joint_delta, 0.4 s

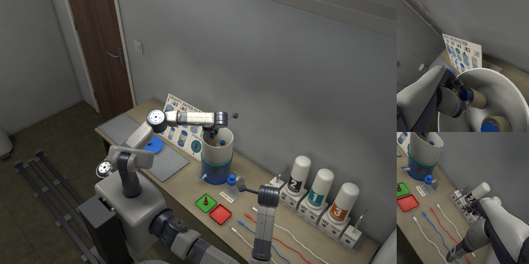R joints 55 78 -8 111 -83 101 -173, 420 -400 403, 0 0 -100, 92 39 0, 96, tips 15 -12 123, 21 106 124, 4 106 125, -13 107 122, -28 104 102. L joints 108 8 -103 59 77 -109 116, 664 120 301, 0 0 -100, -30 -96 0, 11, tips 15 -28 124, 15 -65 125, 7 -43 72, -10 -40 63, -21 -39 57. Torso joints 665. Base. Camera -320 -764 1519, 52 53 -67, 71 -71 -1

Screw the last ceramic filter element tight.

R506494494497496503500500t500500500 L511627507702441694259489t501482495i503518494m500500495r500499495l500499496 B500500500
